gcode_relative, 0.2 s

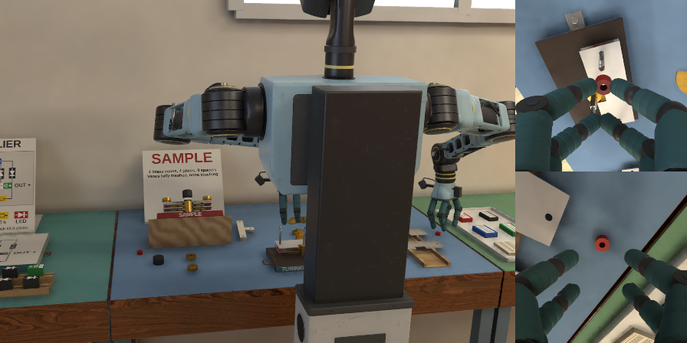R 440 -503 45, -7 -4 -100, 50 -86 0, 40, tips 19 -27 131, 19 29 131, -19 29 131, -19 -29 131. L 351 10 121, -2 -8 -100, 97 -26 0, 10, tips 18 15 131, 19 -11 131, -19 -6 128, -19 6 128. Base. Camera -1118 403 666, 95 -19 -26, -19 -98 2

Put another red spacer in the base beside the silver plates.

T1 G91 G1 X-0.6 Y-0.6 Z-9.3 A0.0 B0.0 C0.0 S25.5
T2 G91 G1 X0.6 Y4.7 Z-2.2 A0.0 B0.0 C0.0 S0.0
